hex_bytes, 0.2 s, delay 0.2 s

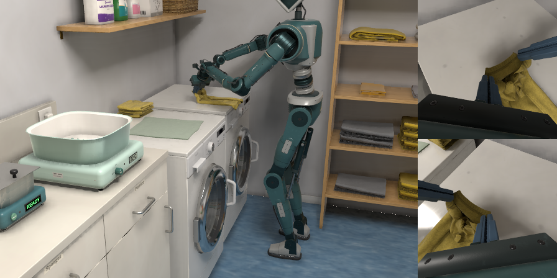R -53 632 2830, -56 78 -28, -48 -4 87, 2. L -81 629 2719, -34 77 53, 88 6 47, 2. Base. Camera 703, 0 32 95, 100 0 0

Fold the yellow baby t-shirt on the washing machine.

8087757227CF8416E8FC580A88E71A82A840909FC7800800800
